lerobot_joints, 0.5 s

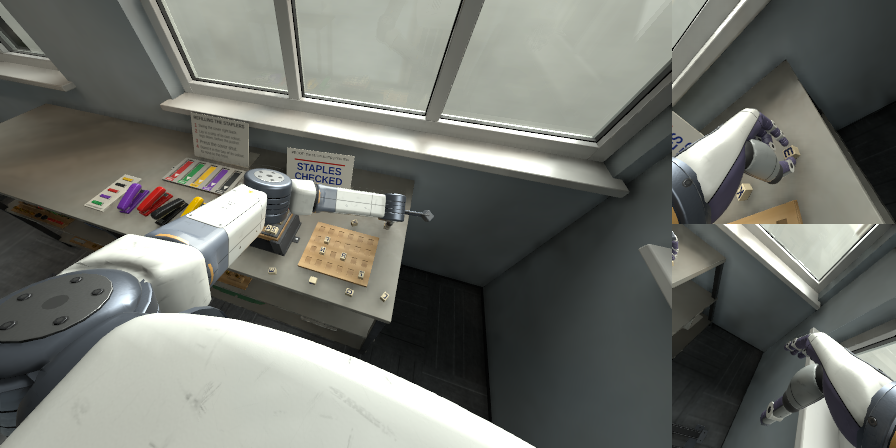R joints 16 141 -51 130 -39 8 158, 347 -471 304, 0 0 -100, 100 0 0, 96, tips 15 -12 123, 21 106 124, 4 106 125, -13 107 122, -28 104 102. L joints 65 14 -95 70 31 -62 84, 645 38 27, 0 0 -100, -99 -14 0, 9, tips 15 -30 123, 16 -64 125, 6 -43 73, -10 -40 65, -21 -39 58. Torso joints 752. Base. Head 22 53. Camera 119 28 675, 56 23 -80, 38 -93 0
{"right_j1.pos": 16.2, "right_j2.pos": 140.8, "right_j3.pos": -51.4, "right_j4.pos": 130.3, "right_j5.pos": -39.2, "right_j6.pos": 8.2, "right_j7.pos": 157.9, "right_grip.pos": 100, "right_thumb_x.pos": 14.9, "right_thumb_y.pos": -12.0, "right_thumb_z.pos": 123.1, "right_index_x.pos": 21.1, "right_index_y.pos": 105.6, "right_index_z.pos": 124.2, "right_middle_x.pos": 3.9, "right_middle_y.pos": 106.3, "right_middle_z.pos": 125.3, "right_ring_x.pos": -12.6, "right_ring_y.pos": 106.7, "right_ring_z.pos": 121.6, "right_little_x.pos": -28.1, "right_little_y.pos": 104.4, "right_little_z.pos": 102.2, "left_j1.pos": 65.1, "left_j2.pos": 14.2, "left_j3.pos": -95.4, "left_j4.pos": 69.8, "left_j5.pos": 31.3, "left_j6.pos": -62.4, "left_j7.pos": 84.1, "left_grip.pos": 10, "left_thumb_x.pos": 15.3, "left_thumb_y.pos": -29.6, "left_thumb_z.pos": 123.4, "left_index_x.pos": 15.6, "left_index_y.pos": -64.4, "left_index_z.pos": 124.6, "left_middle_x.pos": 6.1, "left_middle_y.pos": -43.4, "left_middle_z.pos": 72.9, "left_ring_x.pos": -10.1, "left_ring_y.pos": -40.4, "left_ring_z.pos": 64.8, "left_little_x.pos": -21.1, "left_little_y.pos": -39.0, "left_little_z.pos": 58.5, "t1.pos": 752.1, "forward.pos": 0.0, "left.pos": 0.0, "turn_left.pos": 0.0, "pan.pos": 22.1, "tilt.pos": 53.1}

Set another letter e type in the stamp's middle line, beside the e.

{"right_j1.pos": 16.1, "right_j2.pos": 140.8, "right_j3.pos": -51.5, "right_j4.pos": 130.3, "right_j5.pos": -39.3, "right_j6.pos": 8.1, "right_j7.pos": 157.9, "right_grip.pos": 100, "right_thumb_x.pos": 14.9, "right_thumb_y.pos": -12.0, "right_thumb_z.pos": 123.1, "right_index_x.pos": 21.1, "right_index_y.pos": 105.6, "right_index_z.pos": 124.3, "right_middle_x.pos": 3.9, "right_middle_y.pos": 106.3, "right_middle_z.pos": 125.3, "right_ring_x.pos": -12.6, "right_ring_y.pos": 106.7, "right_ring_z.pos": 121.6, "right_little_x.pos": -28.1, "right_little_y.pos": 104.3, "right_little_z.pos": 102.2, "left_j1.pos": 65.6, "left_j2.pos": 13.7, "left_j3.pos": -97.3, "left_j4.pos": 68.8, "left_j5.pos": 31.7, "left_j6.pos": -61.1, "left_j7.pos": 85.3, "left_grip.pos": 13, "left_thumb_x.pos": 15.4, "left_thumb_y.pos": -27.4, "left_thumb_z.pos": 124.7, "left_index_x.pos": 14.7, "left_index_y.pos": -66.3, "left_index_z.pos": 125.9, "left_middle_x.pos": 6.2, "left_middle_y.pos": -43.5, "left_middle_z.pos": 72.9, "left_ring_x.pos": -10.1, "left_ring_y.pos": -40.6, "left_ring_z.pos": 65.9, "left_little_x.pos": -21.4, "left_little_y.pos": -39.4, "left_little_z.pos": 59.5, "t1.pos": 752.5, "forward.pos": 0.0, "left.pos": -0.1, "turn_left.pos": 0.0, "pan.pos": 22.1, "tilt.pos": 53.1}
